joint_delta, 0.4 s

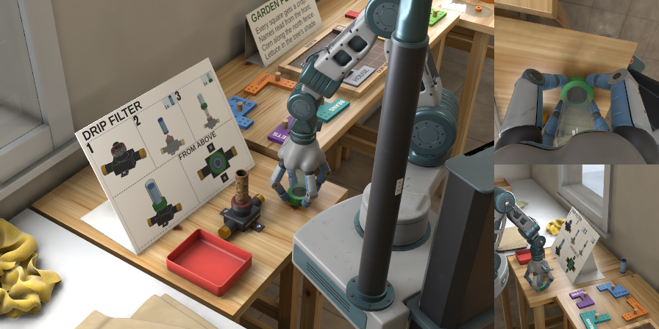R joints 63 -103 17 137 0 26 -127, 343 26 22, 0 0 -100, -97 23 0, 54, tips 0 -35 156, 37 0 157, 0 38 156, -36 0 157. Torso joints 591. Base. Camera -688 839 1099, 67 -43 -61, -54 -84 0

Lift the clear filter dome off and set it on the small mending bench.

R499500507500500493499509t500494501i506500501m500503500r494500501 B500500500
